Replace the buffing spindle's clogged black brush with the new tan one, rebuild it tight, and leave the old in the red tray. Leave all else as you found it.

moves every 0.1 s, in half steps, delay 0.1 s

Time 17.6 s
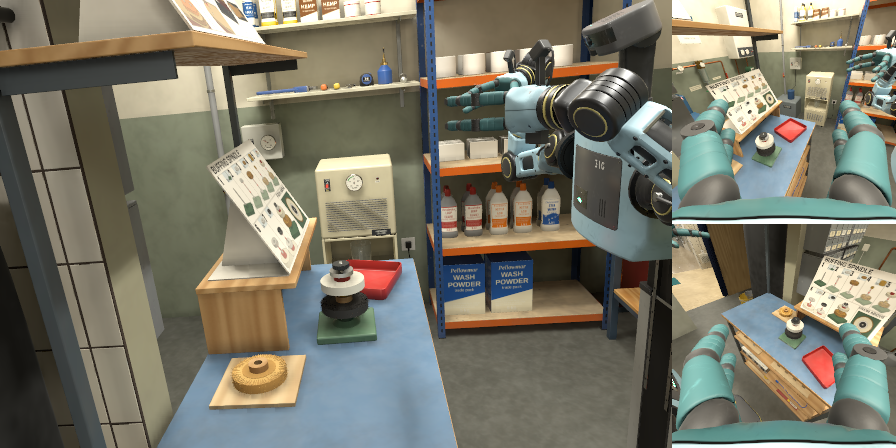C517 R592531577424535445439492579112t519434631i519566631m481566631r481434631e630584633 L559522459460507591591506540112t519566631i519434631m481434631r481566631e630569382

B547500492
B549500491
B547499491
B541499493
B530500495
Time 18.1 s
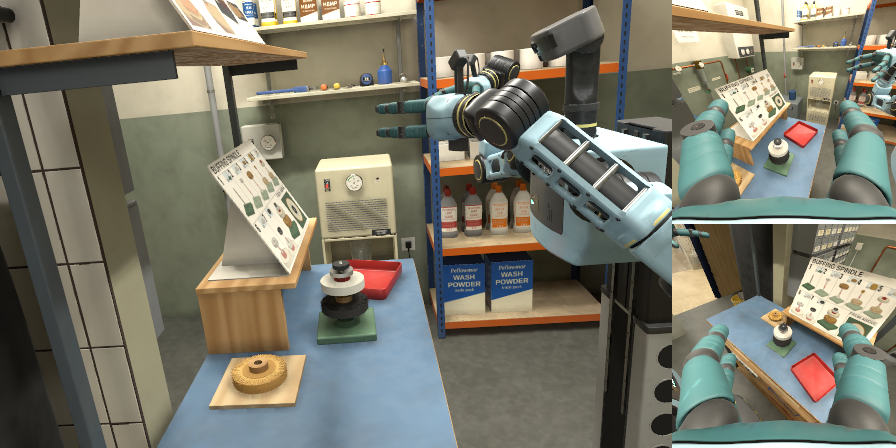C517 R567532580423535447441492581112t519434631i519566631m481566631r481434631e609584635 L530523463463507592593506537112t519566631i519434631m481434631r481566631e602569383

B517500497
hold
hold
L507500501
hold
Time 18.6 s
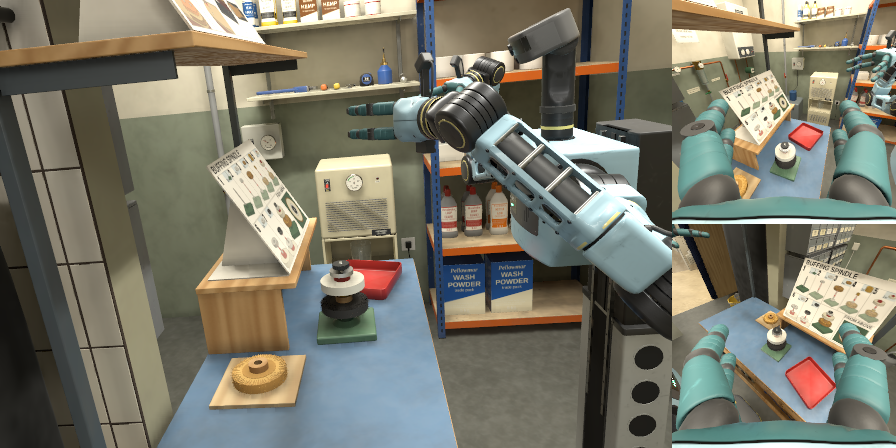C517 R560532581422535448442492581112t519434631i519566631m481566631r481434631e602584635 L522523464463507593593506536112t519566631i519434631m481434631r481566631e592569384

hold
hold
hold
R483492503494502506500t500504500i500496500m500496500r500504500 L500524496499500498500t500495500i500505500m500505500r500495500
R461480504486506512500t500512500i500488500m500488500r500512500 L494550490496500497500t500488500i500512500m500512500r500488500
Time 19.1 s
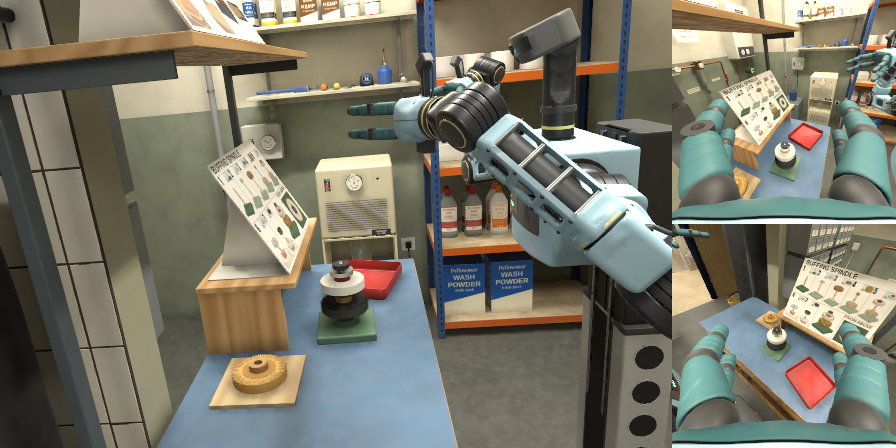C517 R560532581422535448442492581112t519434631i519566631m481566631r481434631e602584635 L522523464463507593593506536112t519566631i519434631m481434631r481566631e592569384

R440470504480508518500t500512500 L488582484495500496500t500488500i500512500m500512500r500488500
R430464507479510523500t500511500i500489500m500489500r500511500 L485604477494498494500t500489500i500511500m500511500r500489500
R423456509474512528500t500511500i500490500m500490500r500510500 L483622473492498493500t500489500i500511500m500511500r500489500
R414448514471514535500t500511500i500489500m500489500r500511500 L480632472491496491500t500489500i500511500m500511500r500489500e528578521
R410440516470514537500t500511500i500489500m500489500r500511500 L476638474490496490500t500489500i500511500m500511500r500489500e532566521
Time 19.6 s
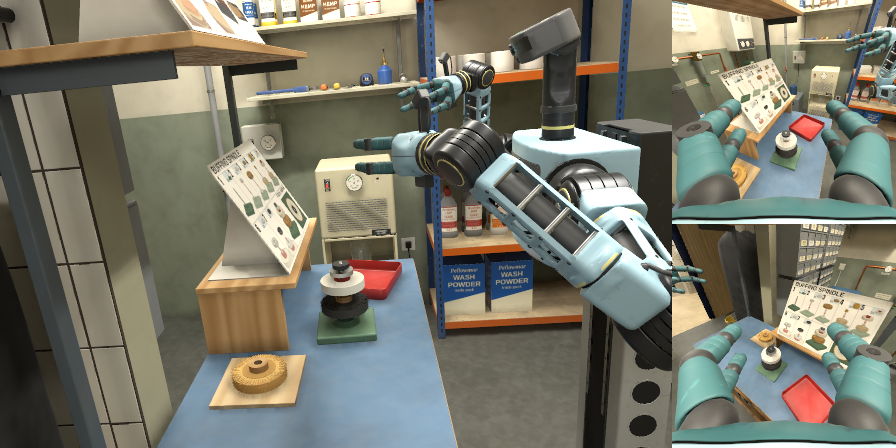C517 R548525582417520448447496585086t519450631i519552632m481552632r481448632e602586634 L520538461463510592593504537085t519550631i519449631m481449631r481551631e593583387

R412436519470516540500t500511500i500490500m500490500r500510500 L472640474489494488500t500489500i500511500m500511500r500489500e536554519
R418434521471516542500t500511500i500489500m500489500r500511500 L468640476489492488500t500495500i500511500m500511500r500489500e533542518
R425434522472518543500t500511500i500489500m500489500r500511500 L466640476488490486500t500495500i500504500m500504500r500496500
R431432520475516546500t500505499i500489499m500489499r500511499 L462638478486488487500t500496500i500505500m500505500r500495500
R437432519478516547500t500505499i500495499m500495499r500505499 L457638481485488486500t500496499i500505499m500505499r500495499
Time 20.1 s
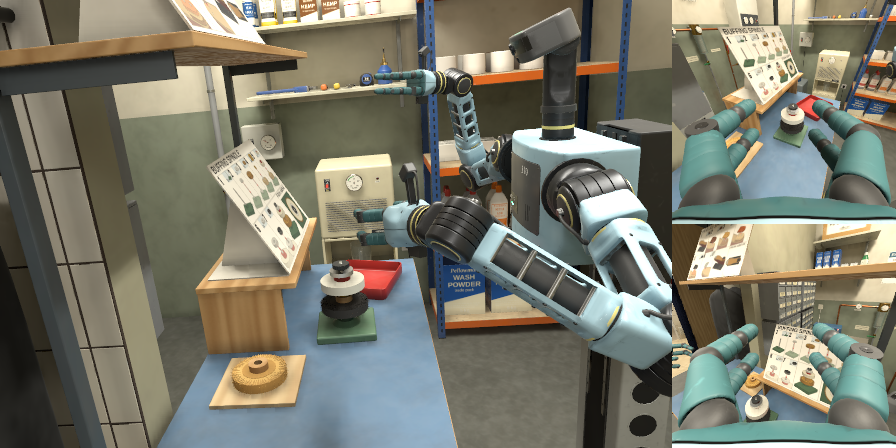C517 R530512586411488456456501590053t519467632i519536632m481536632r481464632e601587634 L513566456460519590591500541057t519537631i519463631m481463631r481537631e600594391

R444432515482514549500t500501500 L451636482484484484500t500489498i500516497m500516497r500484497
R454436512483512551500t500506499i500493499m500493499r500507499 L446632485485482481500t500496499i500505499m500505499r500495499e498488492
R462440505488508553500t500501500i500497500m500497500r500503500 L438628487484478479500t500502500i500498500m500498500r500502500e486476487
R469442499493506552500t500506499i500491499m500491499r500509499 L430624489482474480500i500493501m500493501r500507501e471462482
R475448489497504552500t500498501i500501501m500501501r500499501 L423614493480468477500t500504501e455454482
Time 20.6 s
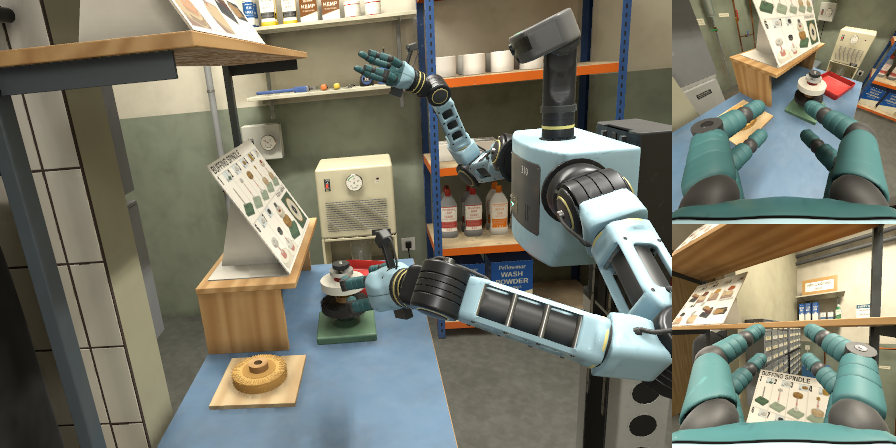C517 R519497589417455468464500593038t519474630i519527631m481527631r481473631e599584635 L503593452454532583586494550042t519530630i519472630m481472630r481528630e600595391

R481454479502502552500 L417604496480464477500e443452484
R486464467508498551500 L417584499479460475500e434464493
R492472457514494549500t500499500 L419566499480458477500
R495484446520492548500 L423544502480456477500
R498496439525490545500 L426528507481456479500
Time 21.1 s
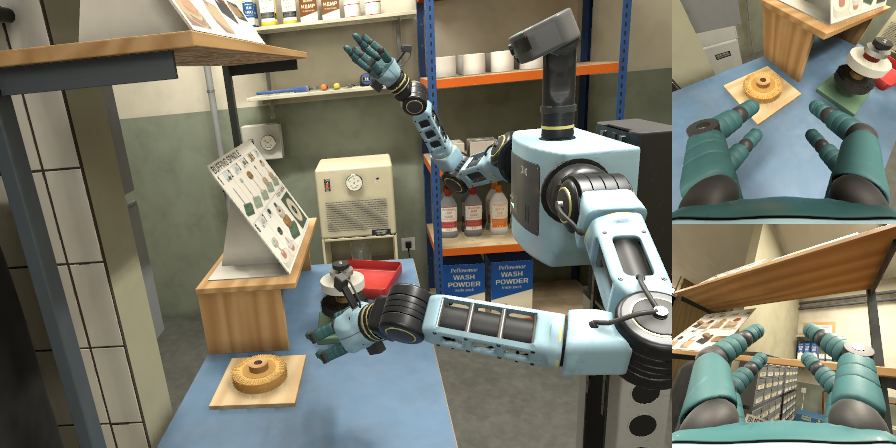C517 R515487585436430467467486593040t519472631i519528631m481528631r481472631e586587631 L486614452444550566571488569051t519534631i519467631m481467631r481533631e589589389

R498510432530488541500 L430512510479456480500
R498522428532486537500 L433498515480456481500
R499532425536484532500 L438484516482454480500
R497542421539482529500 L444472518482454480500
R495554422543482524500 L450460521482454480500
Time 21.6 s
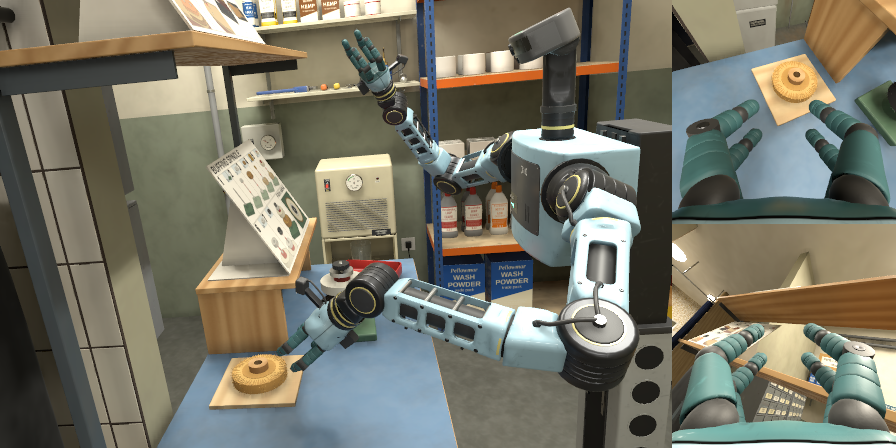C517 R514489571460424449467459585040t519472631i519528631m481528631r481472631e580586629 L472618453438567541547489588051t519534631i519466631m481466631r481534631e574593397

R494564423546482520500 L455452523482454480500
R490574425547482515500 L463444523483456482500
R489580428548484512500e489462504 L470440524484458484500
R489588431549484509500e483470498 L480446521486464487500
R488588438549484505500 L486454517490472490500
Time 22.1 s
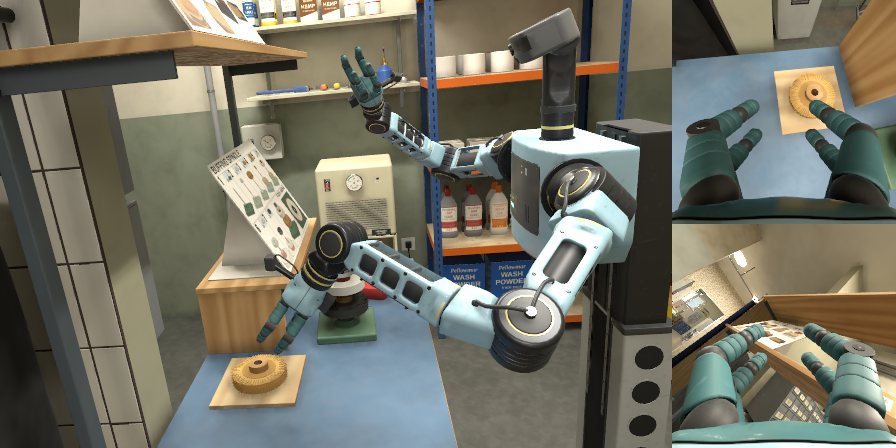C517 R512501555478438424466432565040t519472631i519528631m481528631r481472631e578577631 L463610457440579514518496598051t519534631i519466631m481466631r481534631e556593409

R491568455536488503500 L492470511
L498484505496490497500
hold
R503506496504500500500
hold
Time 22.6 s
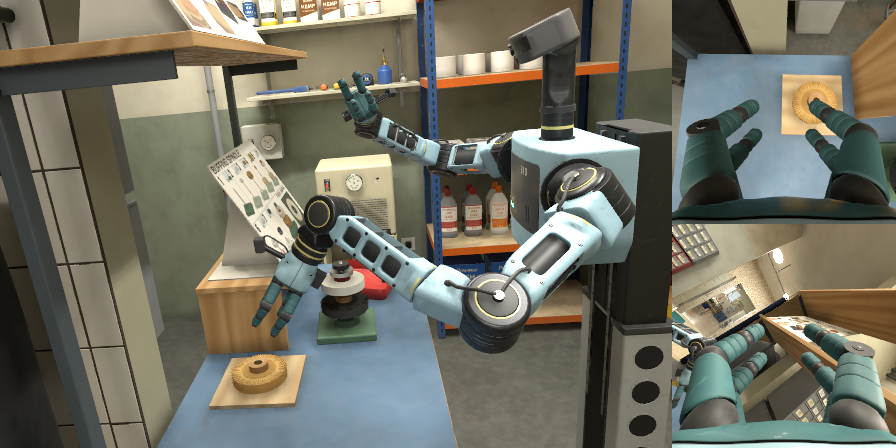C517 R510513546485455412464419547040t519472631i519528631m481528631r481472631e576574630 L461604459443582503505500600051t519534631i519466631m481466631r481534631e549589416

hold
L500500500
hold
R504500500
hold
R506502499
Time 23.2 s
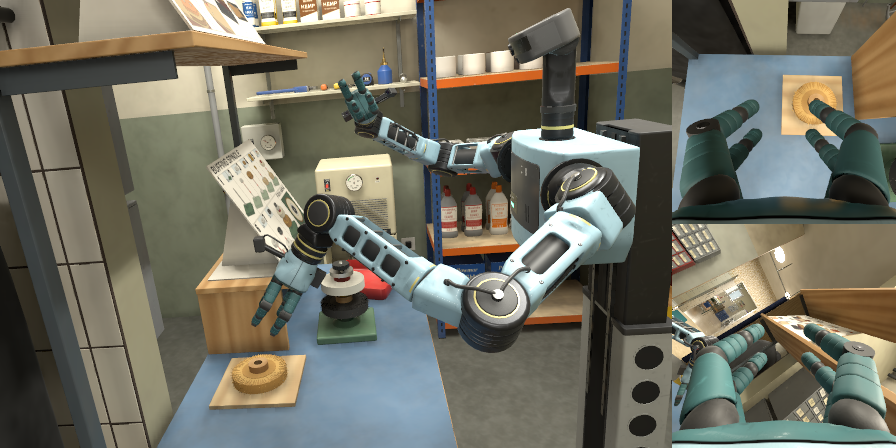C517 R510513546485456411464419546040t519472631i519528631m481528631r481472631e576574630 L461604459443582503505500600051t519534631i519466631m481466631r481534631e549589416

hold
hold
hold
R497532483516496500500
R490562466532492500500
R484588456543488499500
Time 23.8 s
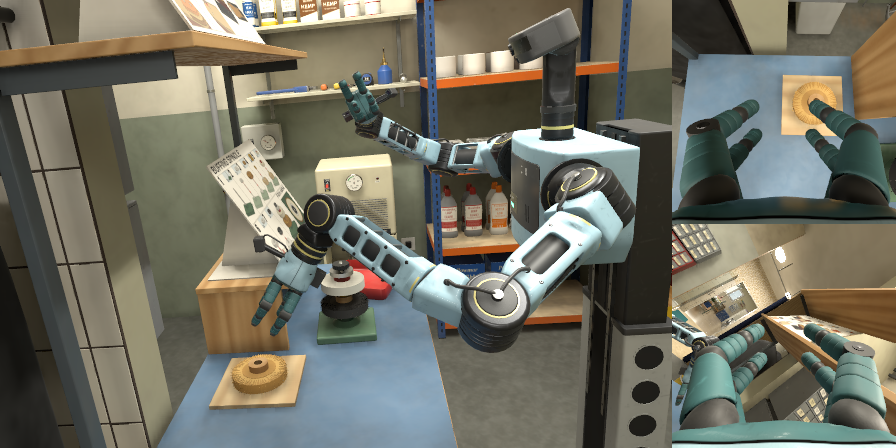C517 R511514545485458411464418545040t519472631i519528631m481528631r481472631e576574630 L461604459443582503505500600051t519534631i519466631m481466631r481534631e549589416

R483600454547486499500
R483604457549488498500
R485606460551488497500
R486606467552490494500
R486604471552490494500
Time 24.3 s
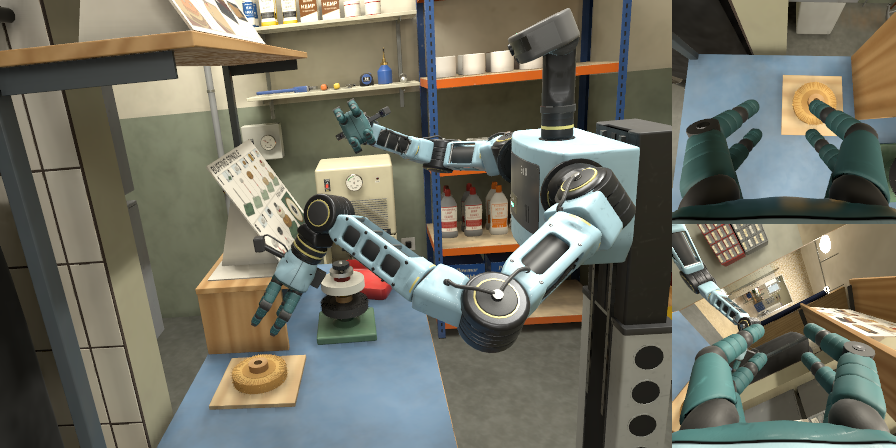C517 R507534536494487401460409514040t519472631i519528631m481528631r481472631e571570628 L461604459443582503505500600051t519534631i519466631m481466631r481534631e549589416

R485602477552492494500
R486602478552492494500
R487600482552492494500
R487598485552492494500
R489594488552492494500
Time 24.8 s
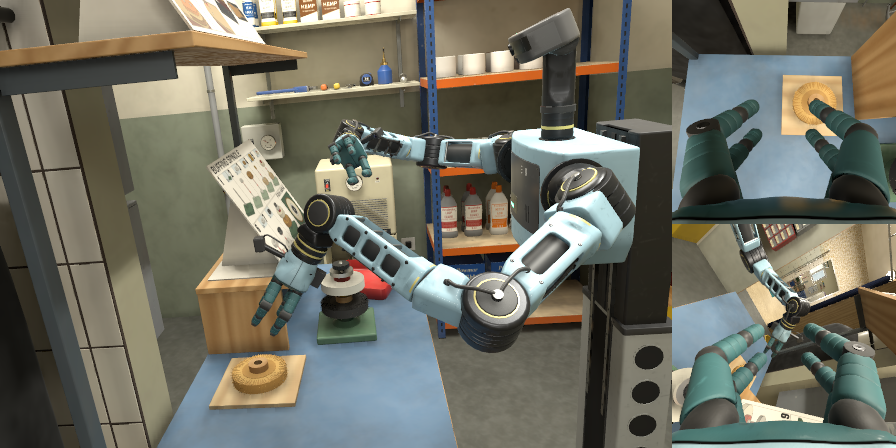C517 R504555531500522402457412480040t519472631i519528631m481528631r481472631e565567624 L461604459443582503505500600051t519534631i519466631m481466631r481534631e549589416

R488590491553494496500
R490584494553494496500
R489580497551494497500
R490576499552494498500
R490572499553494500500
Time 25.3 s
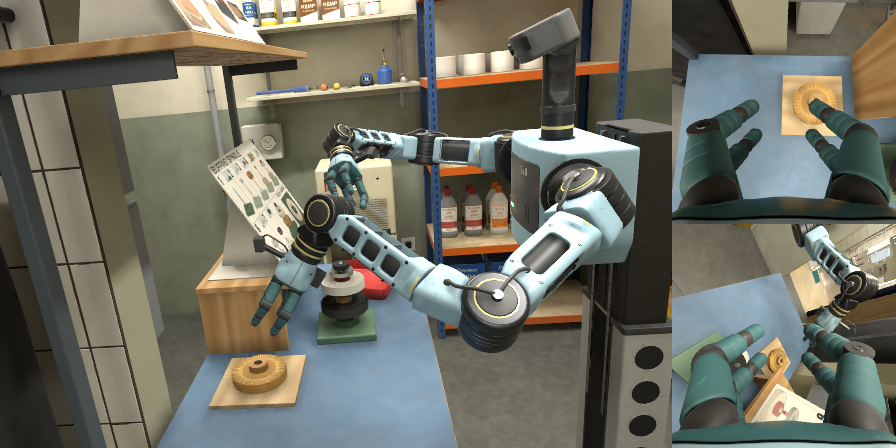C517 R501574530507554416456426449040t519472631i519528631m481528631r481472631e559562618 L461604459443582503505500600051t519534631i519466631m481466631r481534631e549589416

R490564499553494500500
R488560500552494503500
R488554500550494504500
R488548500551492506500
R490540499550492507500
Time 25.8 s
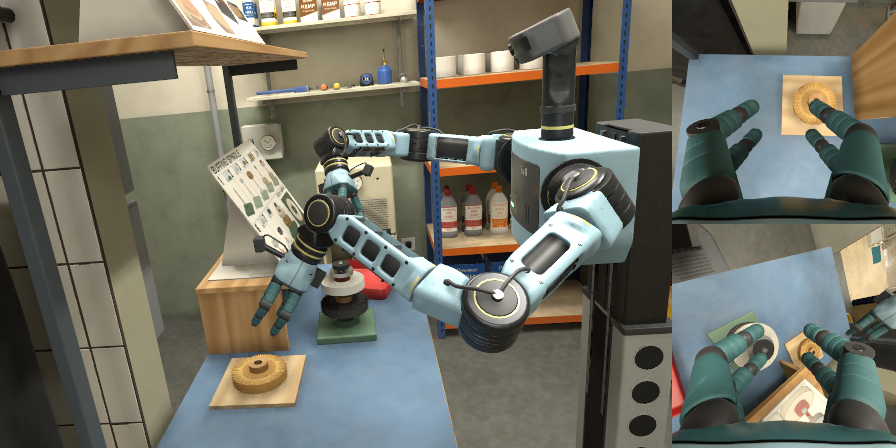C517 R499588530510580440459449425040t519472631i519528631m481528631r481472631e552557610 L461604459443582503505500600051t519534631i519466631m481466631r481534631e549589416

R492534498551492508500
R491528496550492511500
R491520496547492510500
R492514493541492511500
R493508492534492511500
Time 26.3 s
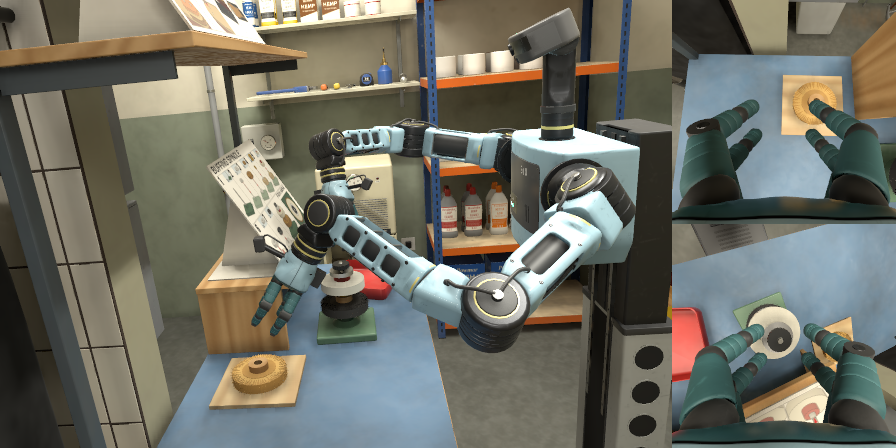C517 R496595531508595471466475409040t519472631i519528631m481528631r481472631e546551599 L461604459443582503505500600051t519534631i519466631m481466631r481534631e549589416

R495504491529494511500
R496502493526494510500
R495502491525494509500
R496500493524494510500
R499502494517496506500
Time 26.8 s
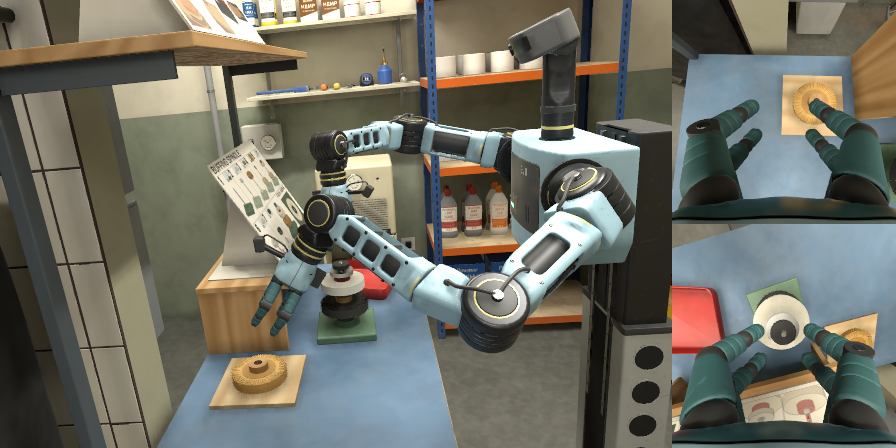C517 R494596529503600492471493404040t519472631i519528631m481528631r481472631e544547591 L461604459443582503505500600051t519534631i519466631m481466631r481534631e549589416

hold
hold
hold
hold
hold
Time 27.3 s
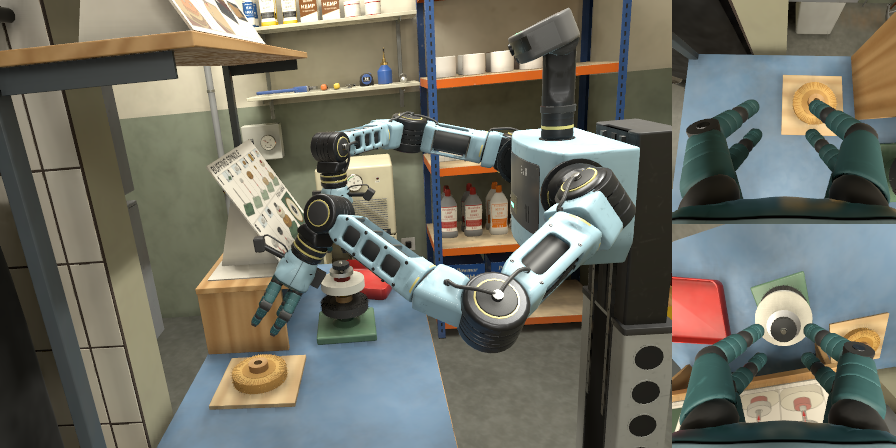C517 R494596529500600500473500404040t519472631i519528631m481528631r481472631e543545587 L461604459443582503505500600051t519534631i519466631m481466631r481534631e549589416

hold
L504502500
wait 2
L503500501
hold
L503500501
hold
R503504501
R501518502
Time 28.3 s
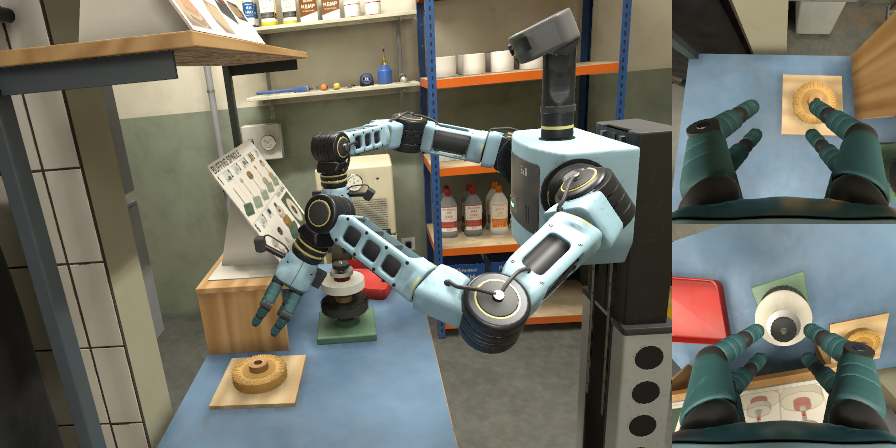C517 R494596529500600500473500404040t519472631i519528631m481528631r481472631e543545587 L461604459443582503505500600051t519534631i519466631m481466631r481534631e549589416

R499536503500502500500
R497550504
R497554504
R499552503
R501546502
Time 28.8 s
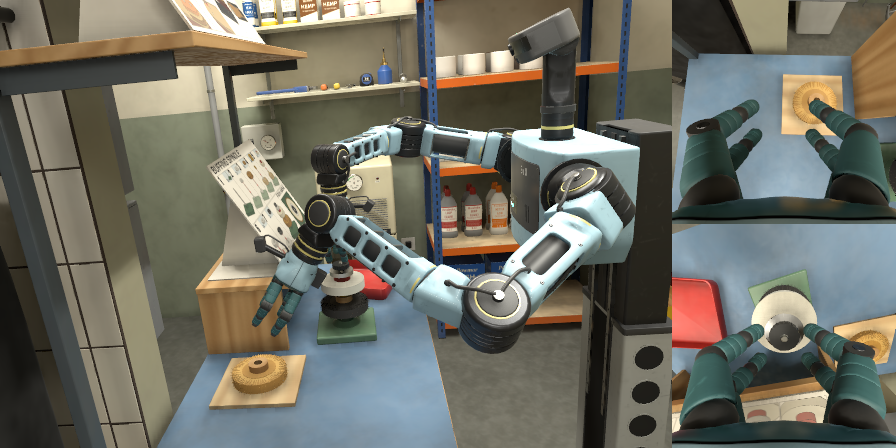C517 R493604529500600500472500404040t519472631i519528631m481528631r481472631e543548588 L461604459443582503505500600051t519534631i519466631m481466631r481534631e549589416

R503532501
hold
hold
Rt500506500i500493500m500493500r500507500
Rt500504500i500495499m500495499r500505499
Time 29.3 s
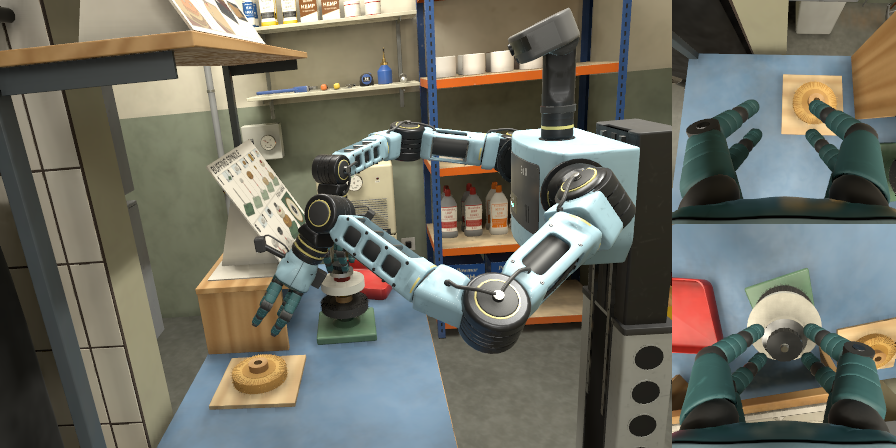C517 R493609529500600500472500404040t519472631i519528631m481528631r481472631e542551588 L461604459443582503505500600051t519534631i519466631m481466631r481534631e549589416

Rt500511497i500482495m500482495r500518495
Rt500505500i500494500m500494500r500506500
hold
R503502501t500499501i500500501m500499500r500501500
Rt500509497i500484494m500483494r500516494
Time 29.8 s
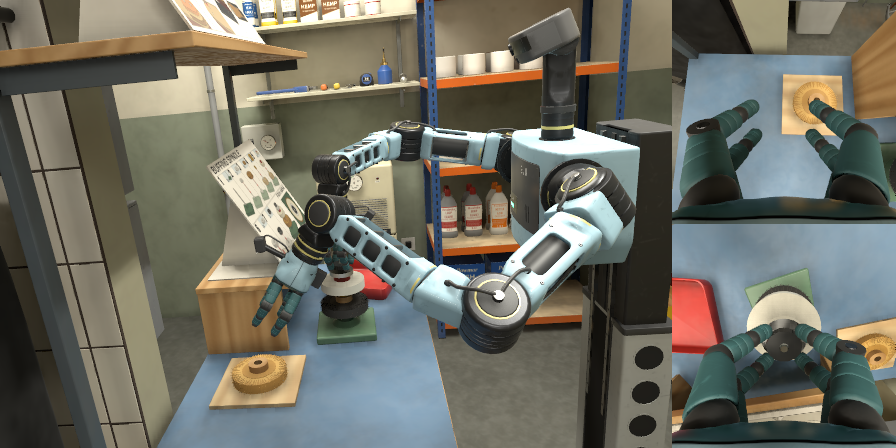C517 R493609529500600500472500404023t519480631i519519631m481520631r481480631e542551588 L461604459443582503505500600051t519534631i519466631m481466631r481534631e549589416

Rt500519492i500470485m500470485r500530485
Rt500522489i500465480m500465480r500535480
Rt500519491i500469482m500467481
Rt499516492i500471483m500470483r500531483
Rt499515493i500472484m500471484r500530484
Rt499514494m500472485r500529484
hold
Ri500473485
R504500503500494500500
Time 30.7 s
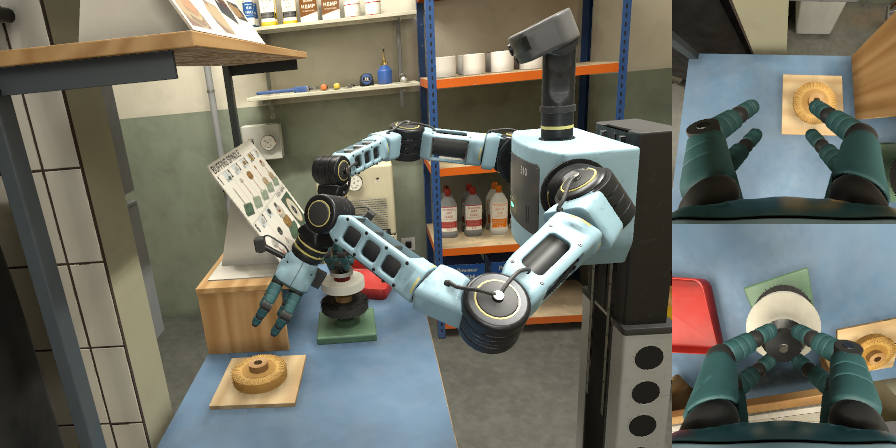C517 R493609529500600500472500404013t520486628i519515630m481516630r481483630e542551588 L461604459443582503505500600051t519534631i519466631m481466631r481534631e549589416

R504500503500456500500
R504500503500414500500
R504500503500380500500
R504500503500362500500t498512494i500474486m500474486r500527486
R504500503500356500500t497511495i500476487m500475487r500526487
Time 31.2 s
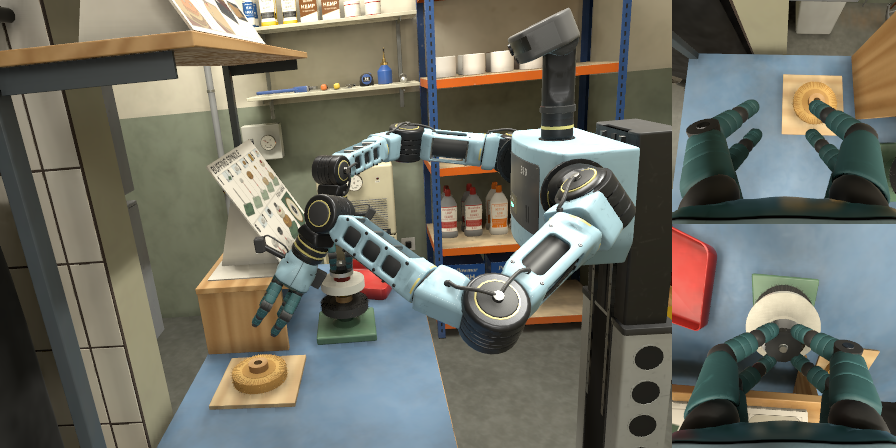C517 R493609529500600500517500401011t521487628i519515629m481515630r481484630e542552588 L461604459443582503505500600051t519534631i519466631m481466631r481534631e549589416

R502500503500354500500t498510495i500477488m500476488r500525487
R502500503500354500500m500477488r500525488
R502500503501354502500
R501500502501354502500
R501500502500354500500t498512495i500476487m500476487r500526487
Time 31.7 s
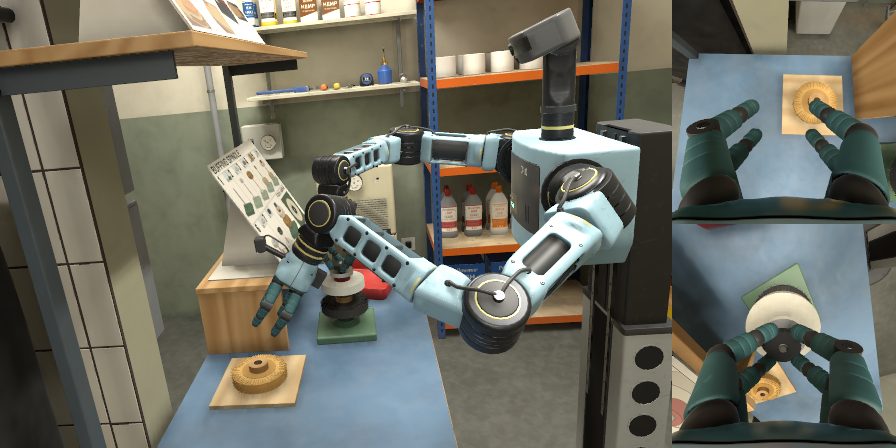C517 R493609529500600500593500462012t521487628i519514629m481515630r481484630e542554588 L461604459443582503505500600051t519534631i519466631m481466631r481534631e549589416

R501500502500356500500
R501500502500356500500e499502498
R501500502500356500500
R503500501500354500500
R503500501500354500500
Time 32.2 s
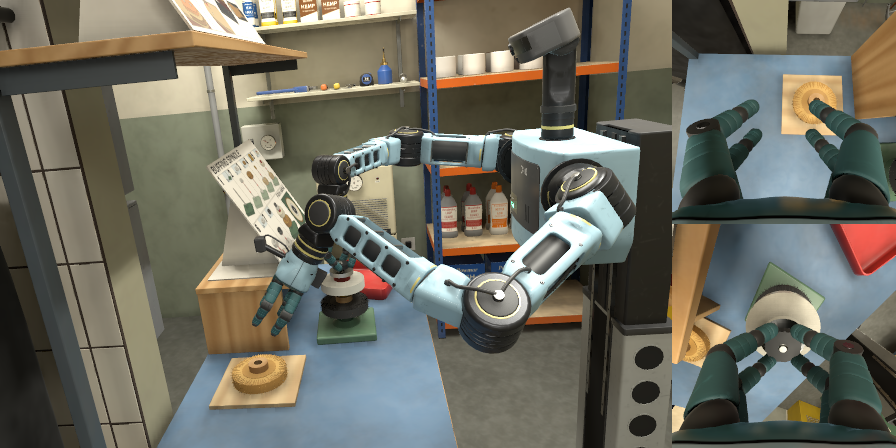C517 R493609529501600500582499558012t521487628i519514629m481515630r481484630e542555588 L461604459443582503505500600051t519534631i519466631m481466631r481534631e549589416

R503500501498354501500
R502500499498356501500
R502500499498356501500
R502500499501356502500
R504500500500354500500
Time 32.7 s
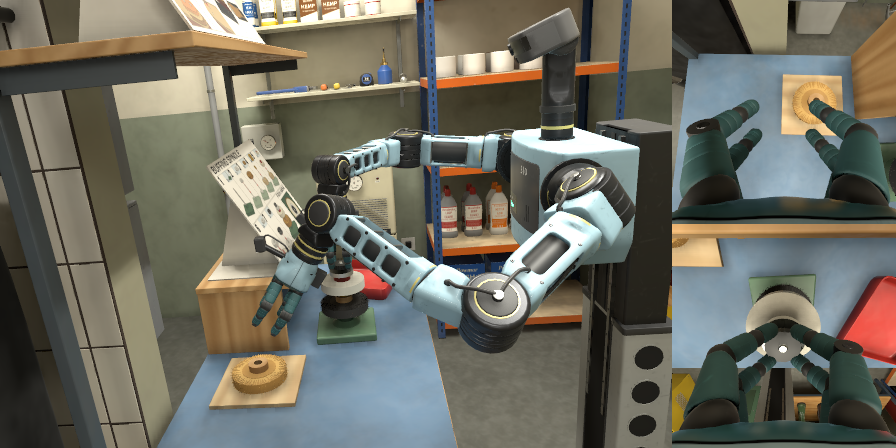C517 R493609529500600500495500600012t521486628i519514629m481515630r481484630e542556588 L461604459443582503505500600051t519534631i519466631m481466631r481534631e549589416

R504500500500354500500
R504500500500354500500
R504500500498356501500
R504500500498356501500
R504500500500356500500
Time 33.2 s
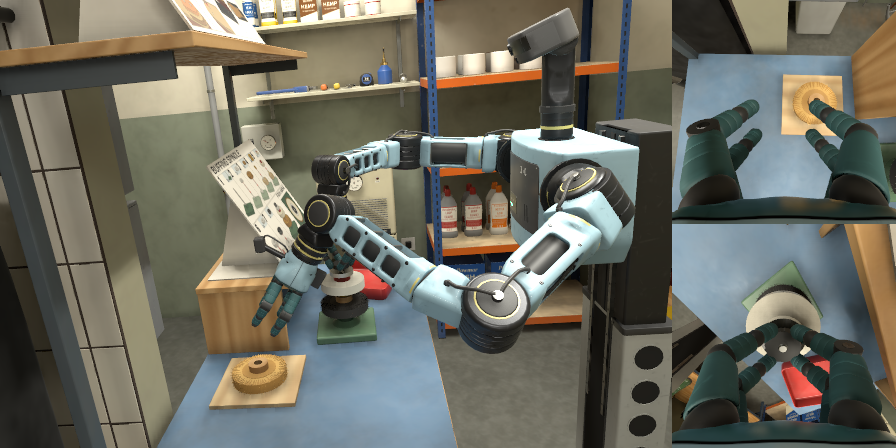C517 R493609529500600500413500549012t521487628i519514629m481515630r481484630e541557588 L461604459443582503505500600051t519534631i519466631m481466631r481534631e549589416

R504500500500354500500
R505500502500354500500
R505500502499362498500t498511495i500477488m500476488r500525487
R505500502500398500500t498506497i500484492m500484492r500518492
R505500502500446500500t498495501i500500499m500499499r500502499
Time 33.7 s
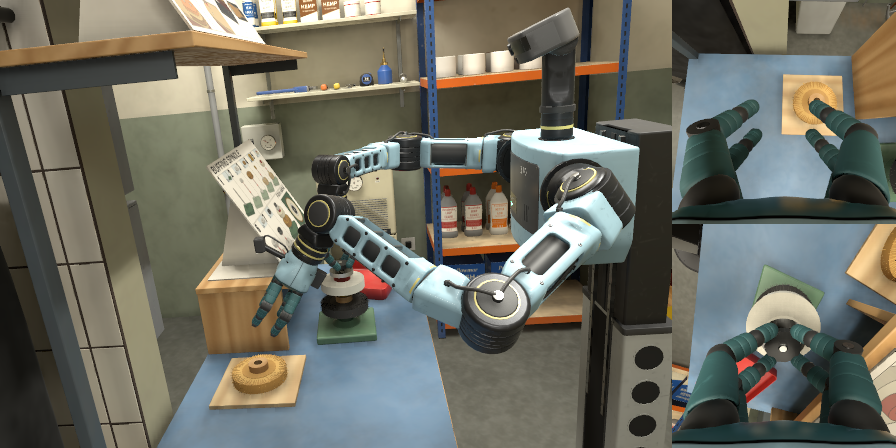C517 R493609529500600500411500454012t521487628i519514629m481515630r481484630e541558588 L461604459443582503505500600051t519534631i519466631m481466631r481534631e549589416

R505500502500518500500t498488502i500511501m500510501r500491501e499494498
R504500503500578500500t498487503i500513502m500511502r500489502
R503500501500618500500t499487502i500513501m500512501r500488501
R503500501500636500500t499495501i500507501m500507501r500493501
R501502502500642500500t500499500i500502500m500502500r500498500
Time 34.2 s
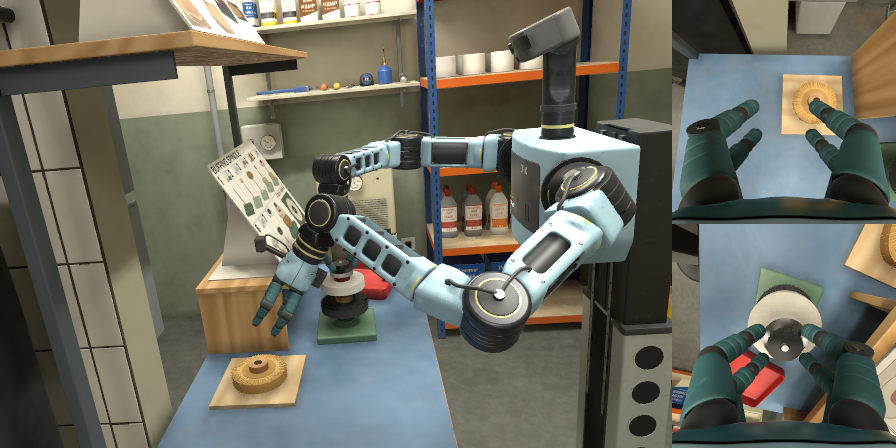C517 R493609529500600500402500481040t519472631i519527631m481527631r481473631e541558588 L461604459443582503505500600051t519534631i519466631m481466631r481534631e549589416

R503502501500644500500t500502500i500499500m500499500r500501500
R503500501500644500500
R503500501500644500500e503488501
R503500501500644500500
R501500502501644502500
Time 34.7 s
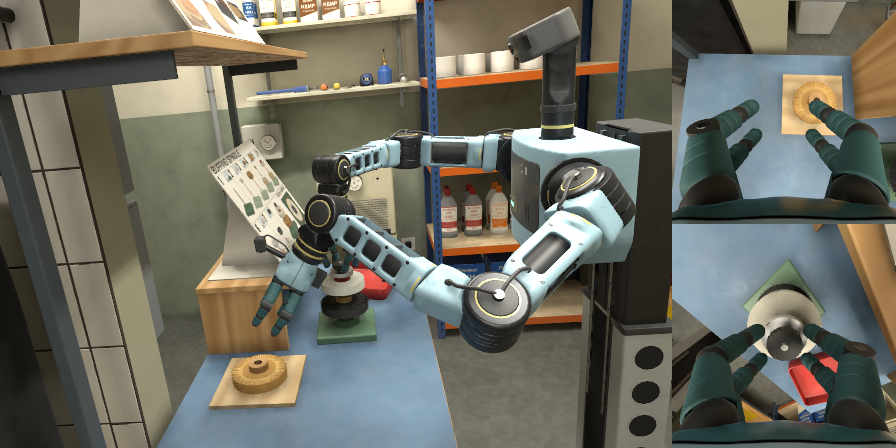C517 R493609529500600500431500573039t519473631i519528631m481527631r481473631e541557588 L461604459443582503505500600051t519534631i519466631m481466631r481534631e549589416

R503500501501644502500
R503502501501644502500
R502502499500646500500
R502502499500646500500
R502500499500644500500
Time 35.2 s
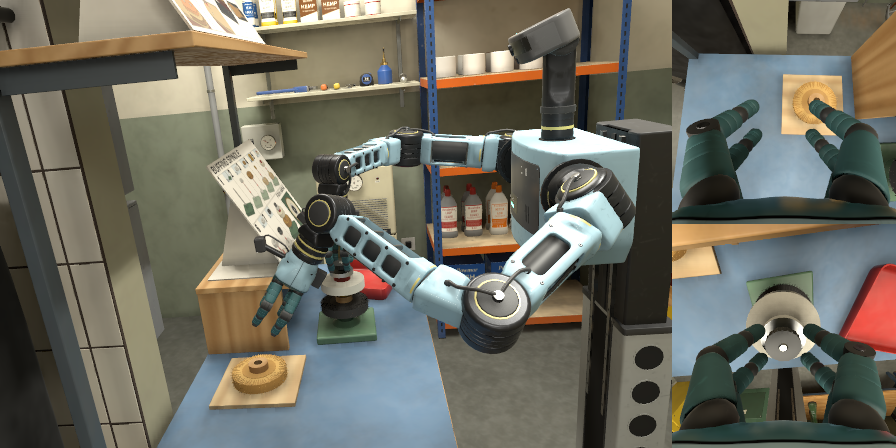C517 R493609529500600500525500597039t519473631i519528631m481527631r481473631e542555588 L461604459443582503505500600051t519534631i519466631m481466631r481534631e549589416

R503500501500644500500
R503500501500644500500
R503502501500644500500
R503502501500644500500
R503502501500646500500
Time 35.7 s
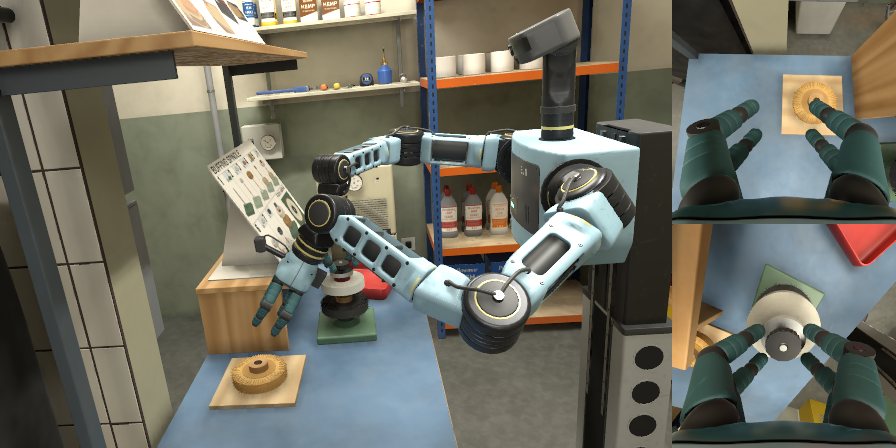C517 R493609529500600500595500531039t519473631i519528631m481527631r481473631e542555588 L461604459443582503505500600051t519534631i519466631m481466631r481534631e549589416

R501500502500646500500
R501500502500644500500
R503500501500644500500
R503502501500644500500e500486496
R503502501500644500500
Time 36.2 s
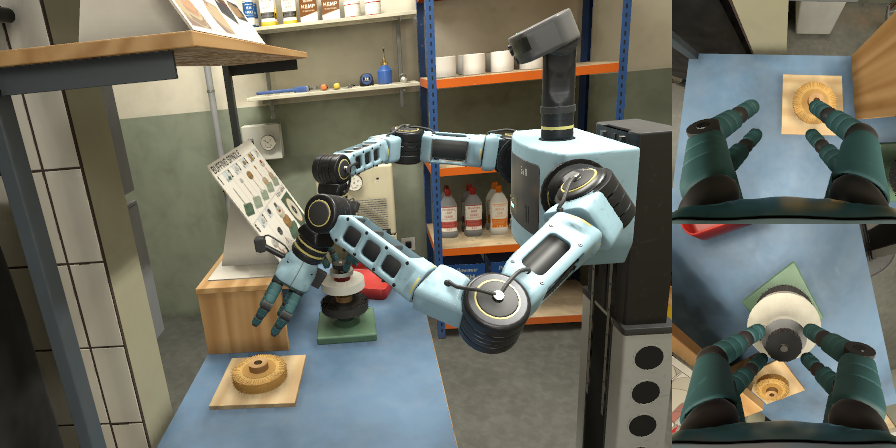C517 R493608529500600500577500436039t519473631i519528631m481527631r481473631e542553588 L461604459443582503505500600051t519534631i519466631m481466631r481534631e549589416

R502500499500644500500
R503500501500646500500
R503500501499638498500t500506500i500494500m500494500r500506500
R503502501499602498500t500503499i500497499m500496499r500504499
R501502502500560500500t500511497i500484496m500483495r500517495
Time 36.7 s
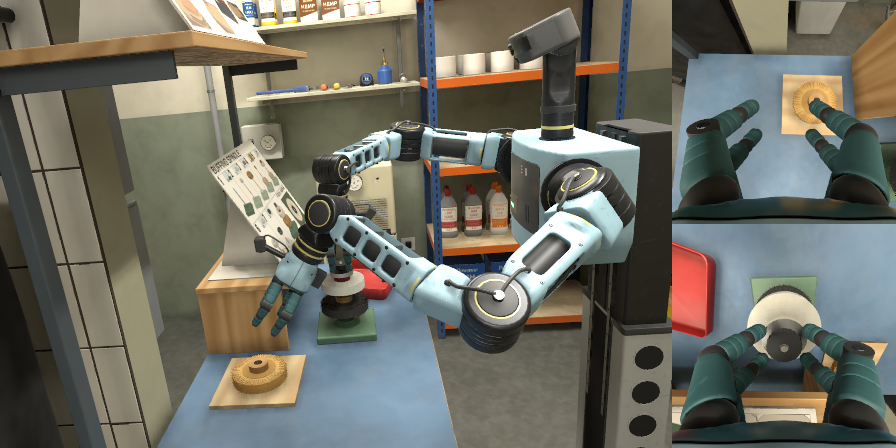C517 R493608529500600500490500401034t519476631i519525631m481525631r481475631e542551588 L461604459443582503505500600051t519534631i519466631m481466631r481534631e549589416

Rt500505500i500496500m500495500r500505500
R502500499500510500500t500503501i500497501m500497501r500503501
R503500501t500499501i500499501m500499501r500501501
Rt500510496i500483494m500483493r500517493
Rt500519491i500471485m500470485r500529485
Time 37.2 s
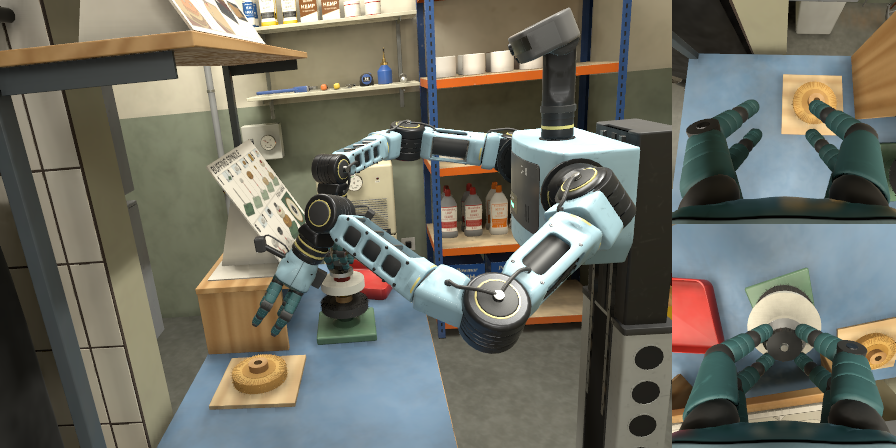C517 R493608529500600500472500404022t519481631i519519631m481519631r481482631e542551588 L461604459443582503505500600051t519534631i519466631m481466631r481534631e549589416

Rt500514494i500476489m500476489r500524489
Ri500478490
Ri500478490r500523489
hold
R504500503t499512495i500477489m500477489r500524488
hold
Rt499514494i500474487m500475487r500526486
Rt500517492i500471484m500472484r500530483
Rt500518492i500469483m500470483r500531482
hold
R504498503t499517492i500469482
R504498503500476500500
R504498503500432500500
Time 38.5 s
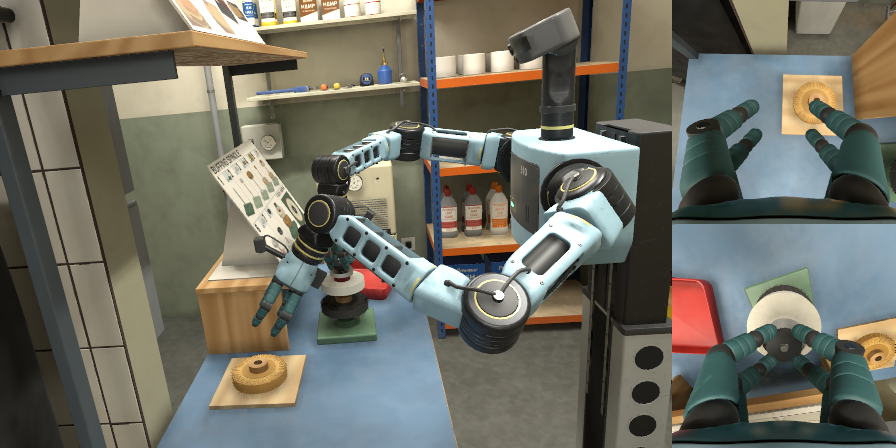C517 R493609529500600500472500404014t520486629i519516629m481516629r481484629e542551588 L461604459443582503505500600051t519534631i519466631m481466631r481534631e549589416

R504498503500394500500
R504498503500370500500
R504498503500360500500t499516493i500470483
R504498503500354500500
R504498503500354500500
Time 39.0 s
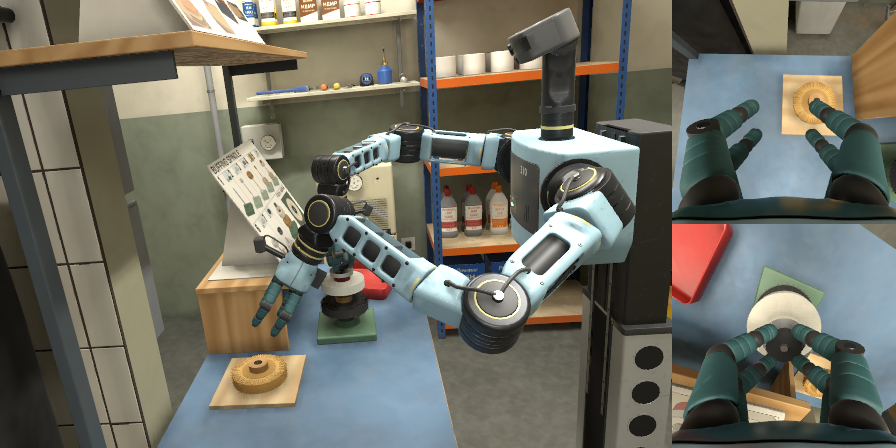C517 R493609529500600500545500411014t519486629i519516629m481516629r481484629e542552588 L461604459443582503505500600051t519534631i519466631m481466631r481534631e549589416

R504498503500354500500
R504498503500354500500
R504498503500354500500
R504498503498354501500t499515493m501471484r501530483
R504498503498354501500
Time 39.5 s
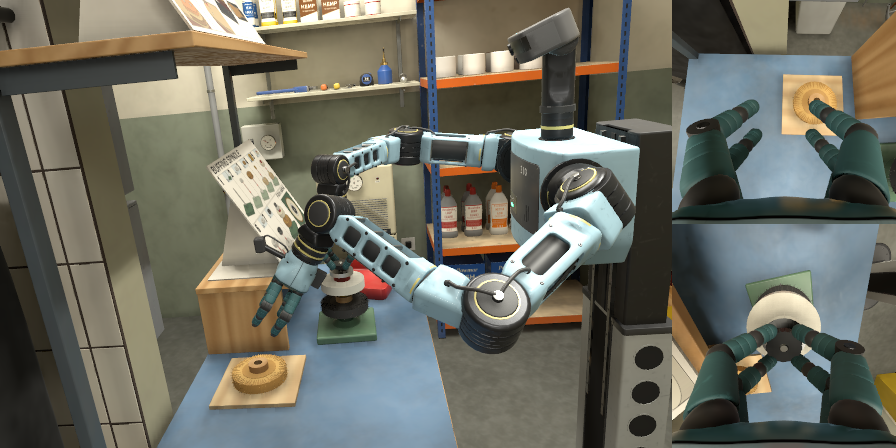C517 R493609529501600500600499491014t519485629i519516629m481515629r481484629e542554588 L461604459443582503505500600051t519534631i519466631m481466631r481534631e549589416

R504498503498352501500
R504498503501352502500
R504498503501354502500e500500500
R504498503500354500500
R504498503500354500500
